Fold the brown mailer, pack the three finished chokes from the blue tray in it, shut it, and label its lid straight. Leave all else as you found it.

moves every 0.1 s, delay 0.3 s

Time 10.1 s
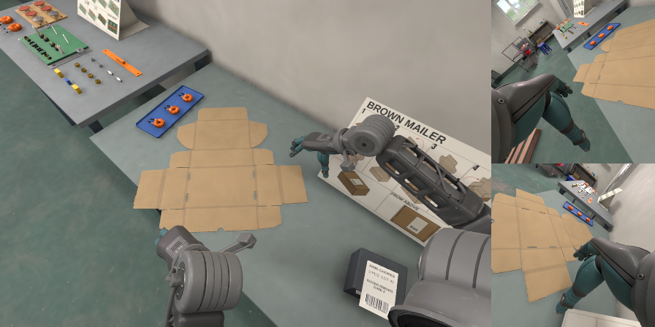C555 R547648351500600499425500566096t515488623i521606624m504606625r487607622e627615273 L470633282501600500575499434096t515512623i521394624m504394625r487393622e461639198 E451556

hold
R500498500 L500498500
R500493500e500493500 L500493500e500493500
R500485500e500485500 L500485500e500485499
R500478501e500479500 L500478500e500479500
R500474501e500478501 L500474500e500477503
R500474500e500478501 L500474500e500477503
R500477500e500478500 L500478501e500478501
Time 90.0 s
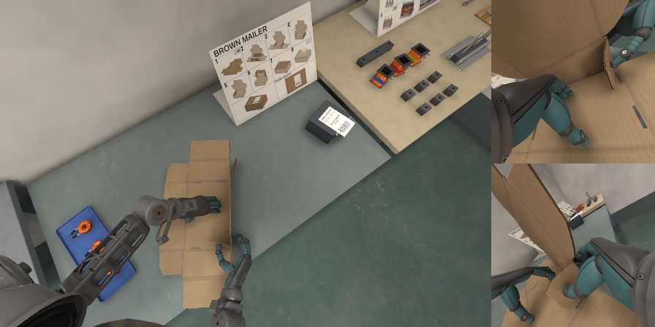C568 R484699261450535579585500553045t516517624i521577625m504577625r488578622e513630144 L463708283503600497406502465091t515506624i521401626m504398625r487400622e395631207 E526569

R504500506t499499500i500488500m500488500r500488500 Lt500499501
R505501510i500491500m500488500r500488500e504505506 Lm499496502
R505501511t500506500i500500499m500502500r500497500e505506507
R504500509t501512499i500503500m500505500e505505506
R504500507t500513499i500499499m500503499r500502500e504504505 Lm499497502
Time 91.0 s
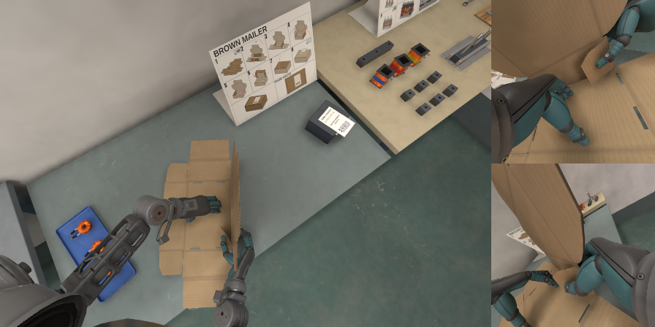C568 R487699267450535579585500553025t515528623i521566624m504569625r488566622e516633148 L463708283503600497406502465090t515506624i521401626m504399625r487400622e395631207 E526569

Rt501504500i500497500m500497500r500497500e506502501 Lm500498502
R502500501t500504499i500497500m500497500r500497500 Lt499500501
Rt500505499i500496500m500497500r500497500 Lm500498502
Rt500505499i500496499m500497500r500497500 Lm499499502
L501500499500500500500
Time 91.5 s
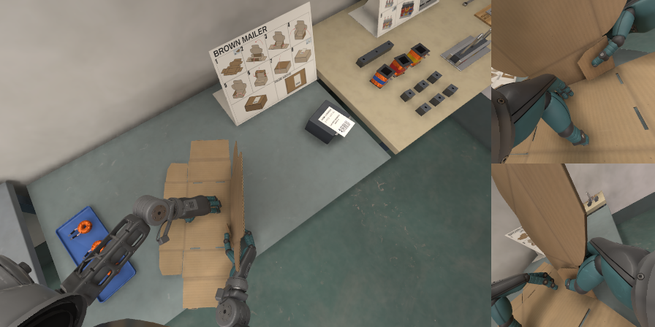C568 R488700268450535579585500553017t516532623i521562625m504565625r488562622e519634149 L463708284503600497406502465090t515506624i521401626m504400625r487400622e395631207 E526569

Rt501504499i500496499m500498500r500498500 Lt500501500
Rt501504499r500498500
Rm500498499 Lm501502499
Rt500504499i500496499r500498500
Rt500502500i500497500m500499500 Lt500499499m501502498
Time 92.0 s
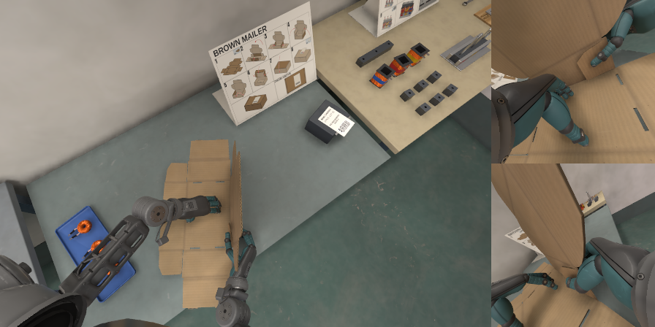C568 R488699268450535579585500553012t516534623i521560625m504562625r488558622e519634149 L464707283504600498406503465091t515506625i521401626m503399627r487400622e394631207 E526569

R499500499t500501500i500498500m500500501 L497506499498500503500
R498500499t500500501i500499500m500501501 L495511497496500505500
R498501499t500501500i500498499m500500501r500499500 L494512496496500505500
Rm500499500 Lm499502502
Rr500499500 L495512496t500500501m498503503
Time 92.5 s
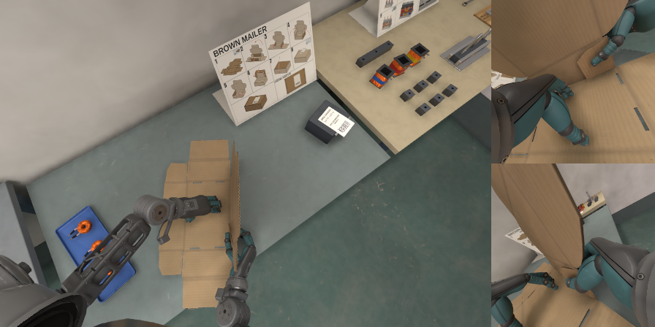C568 R487699268450535579585500553013t515533624i521560625m504561625r488557622e519634148 L463708283501600496406500465090t515505624i521401626m505399623r487400622e395632208 E526569

Ri500498500r500499500 Lm498504504
Rt500500501 Li501501500m498505504
Rt500499500i500499500 Lm498505504
R499500498m500501500 Lm498505504
R498500498 L495512496
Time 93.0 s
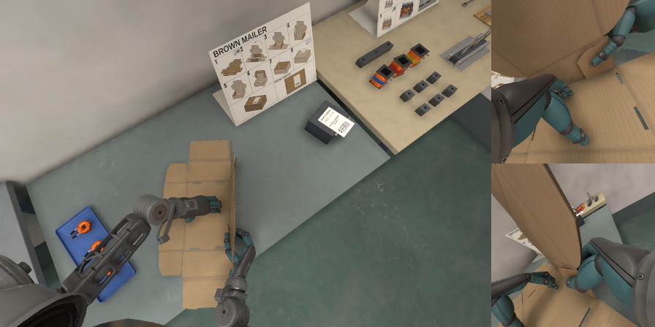C568 R487700268450535579585500553012t515533624i521560625m504560625r488555622e519634149 L463708283502600496406500465091t515505625i521400625m505399623r487400622e395631208 E526569

R498500498 Lm498506504
Li499500500m497506504
Lt499501499
Lm497506504
R499500499t500501500i500499500
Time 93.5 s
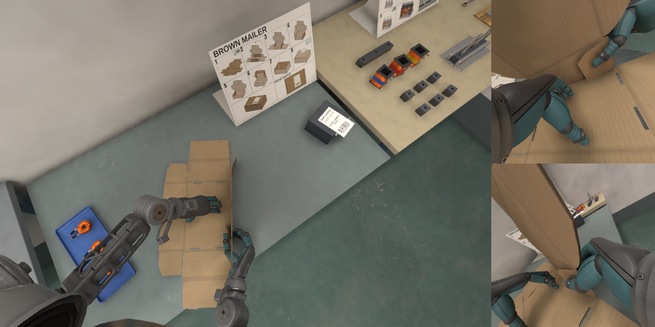C568 R487700268450535579585500553015t516531624i521561625m504561625r488555622e519634148 L463708283502600496406501466090t515506625i521401625m505399624r487400622e395631207 E526569

R498500498t500500501 Lm498507504
R497500497t500498500i500501500m500502500r500502500
R497500497t500496500i500503500m500504500r500504500
R497500496t500494499i500507499m500508500r500509500 Lt501499501
R497500495t500485499i500515499m500514500r500517500 Lm497507503
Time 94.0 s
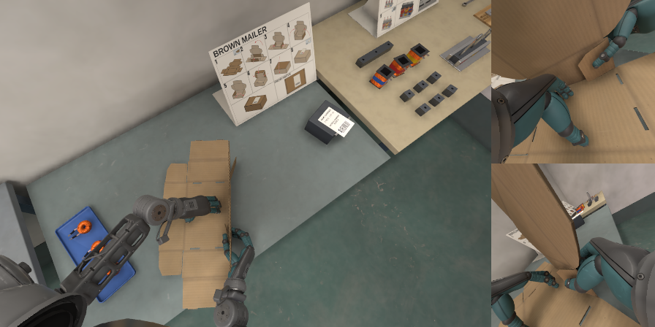C568 R486699267450535579585500553017t516530625i521563626m504561625r488556622e518634148 L463708283503600497406502466091t514506624i521401625m504400625r487400622e394631207 E526569

R497500494t500485499i500515498
R497500492t499487499i500509499r500510500
R497499490t499498500i500501500r500507500
R498499487t500503501i500497501r500504500
R499500483
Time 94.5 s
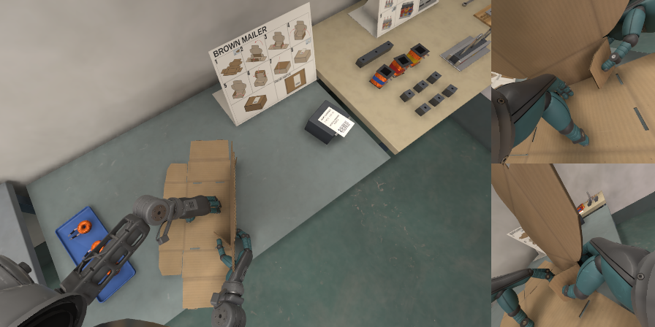C568 R485699265450535579585500553050t515513624i521580624m504576625r488573622e518633147 L463708283503600497406502466090t515506625i521401625m504400626r487400622e394631207 E526569

R500500479i500500501r500498500 Lm497507502
R500500475t500509499i500496500m500498500r500496500
R503501470t500501500i500498500m500500501r500499500 Lt500500499
R504500470m500501500r500502500
R503500481m500501500
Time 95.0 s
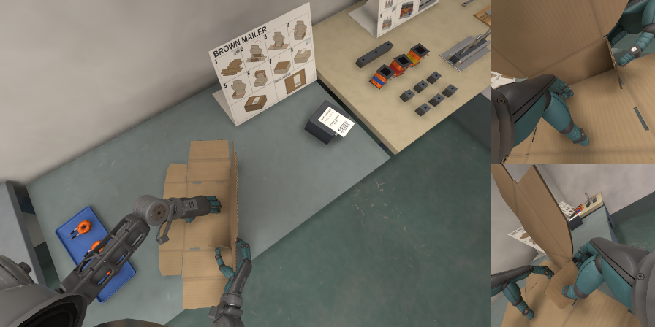C568 R484699255450535579585500553046t515517624i521579626m504576625r488575622e520631141 L463708283503600497406502466090t515506625i521401625m504400625r487400622e394631207 E526569

hold
Lt500500501m499508503
R499500500
hold
hold
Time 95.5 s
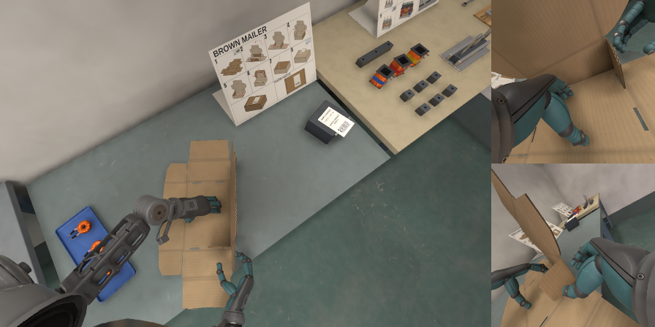C568 R486699248450535579585500553045t515516624i521577625m504577625r488577622e523629136 L463708283503600497406502466090t515506624i521401625m504400625r487400622e394631207 E526569

Re508503501
Re519508504
Re526510507 Lt500500499
R500500500e527511510
Re528511512
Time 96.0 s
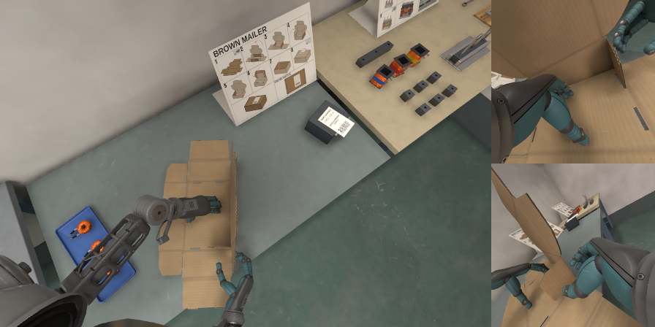C568 R485699247450535579585500553045t515516624i521577625m504577625r488577622e527630137 L463708283503600497406501466090t515506625i521401625m504400625r487400622e394631207 E526569

Re528511514 Lm498509503
Re528510516
Re527510519
Re526509521 Lt500500501
R493499496498497499500t500493500i500508500m500507500r500508500e521506516 L494510496t500488501i500510500m499513501r500509500
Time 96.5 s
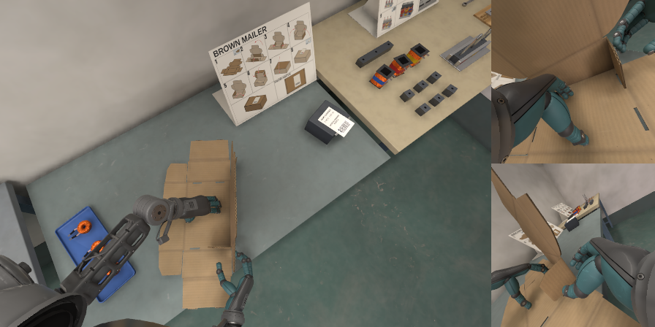C568 R485699247450535579585500553045t515516624i521577625m504577625r488577622e541636144 L463708283503600497406502466090t515506624i521401625m504400625r487400622e394631207 E526569

R477495486493491496500e510500501 L494501496t500486500i500512500m500513500r500512500
R463492478489486492500i500506500m500506500e499494487 L493493497t500489500i500512500m500512500r500512500
R457489476487483488500e491491481 L492485499t500491499i500512500m501512500r500512500
R464487484487482485500e489491481 L493480503500500501500t500488500i500512500m500512500r500512500
R476486495487481482500e489492485 L491481505502501498500i500510500m500512500r500510500
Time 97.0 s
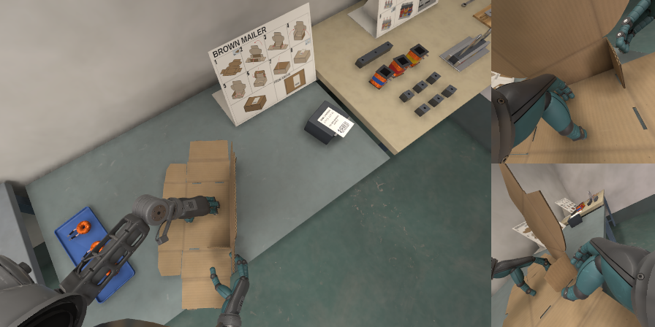C568 R475697241443548567576500565059t515510624i521584626m504584625r488585622e549637147 L461706282499600494406497466065t515493625i521414625m504412625r487413622e394631207 E526569

R484486501487481480500e488495490 L486484505502502497500t500496500m500505500r500505500
R486487504487482479500e487499498 L478491507504502495500t500498500m500504500r500503500
R486488506487482478500e487504507 L472496510505502494500t500495499i500504499
R486487506487481478500 L468499510506503493500t500498500i501500500m500503500
R487487507487480478500e486511524 L468499511506503493500t500490498i500506499m500503499e482486502
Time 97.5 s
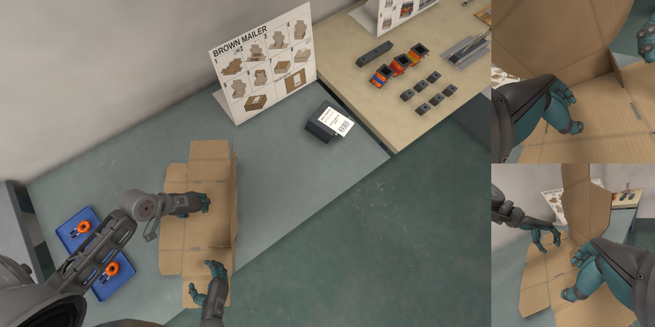C568 R464691238449579534551496586059t515510624i521584626m504584625r488585622e543634140 L454698285505600499405504468043t515483624i521425625m504424625r487424622e388626206 E526569

R492489512487480477500e486515534 L468499511506503493500t500501500i500498500m500501500e487489501
R499491520488481476500e483515539 L468499511506503493500e491492500
R511493533491484476500 L468500512506503493500
R520499541494487477500 L469501510506503493500
R523516536496490483500 L475505508505503494500
